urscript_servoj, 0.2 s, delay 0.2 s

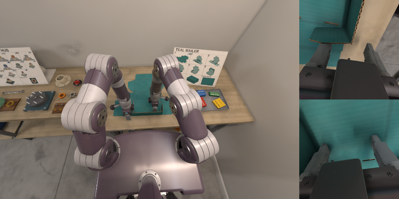R joints -19 60 6 105 1 9 -72, 414 -65 865, 0 0 -100, 100 0 0, 93. L joints -12 31 36 108 -1 9 -76, 334 130 910, -8 2 -100, -100 -1 8, 71. Torso joints 811. Base. Camera 7 -3 1670, 50 -3 -86, -6 -100 0
servoj([-0.3328, 1.0408, 0.0972, 1.8391, 0.0251, 0.1621, -1.2641]) # right
rq_move(2) # right
servoj([-0.2152, 0.5411, 0.6336, 1.8855, -0.0162, 0.1619, -1.3293]) # left
rq_move(62) # left
set_torso([0.811])
set_base([0.000, 0.000, 0.0000])

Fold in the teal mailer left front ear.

servoj([-0.3310, 1.0556, 0.1039, 1.8327, 0.0229, 0.1362, -1.2631]) # right
servoj([-0.3677, 0.5749, 0.6187, 1.8375, -0.0002, 0.1669, -1.1973]) # left
rq_move(200) # left
set_torso([0.810])
set_base([0.000, 0.000, 0.0001])
